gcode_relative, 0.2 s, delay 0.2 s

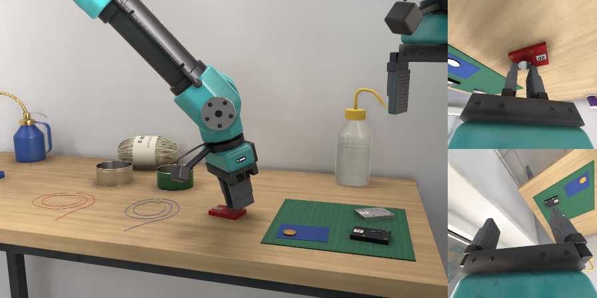R 698 -276 224, 0 0 -100, 0 100 0, 94. L 749 67 30, 24 -9 -97, 37 93 0, 19. Camera 134 -427 289, 74 64 -21, 65 -76 -1

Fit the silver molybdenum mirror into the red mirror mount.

T1 G91 G1 X0.0 Y-0.2 Z0.0
T2 G91 G1 X0.0 Y-0.3 Z-2.0 A0.0 B0.0 C0.0 S17.2
